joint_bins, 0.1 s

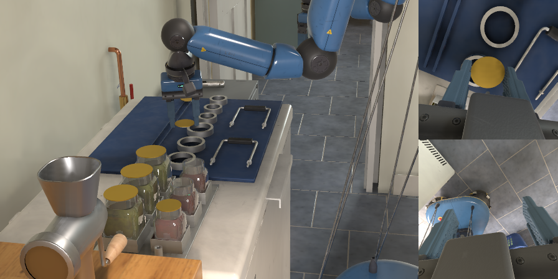R joints 18 15 88 0 -103 -18, 506 -352 86, 0 0 -100, 0 -100 0, 94. L joints 41 7 103 11 -110 -86, 399 443 111, 12 -14 -98, -75 -67 1, 47. Torso joints 799. Base. Camera -558 1522 677, 58 -71 -40, -79 -62 -5

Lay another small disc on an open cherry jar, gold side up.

128 128 128 128 128 128 255 143 129 130 128 125 124 114 128 128 128 128
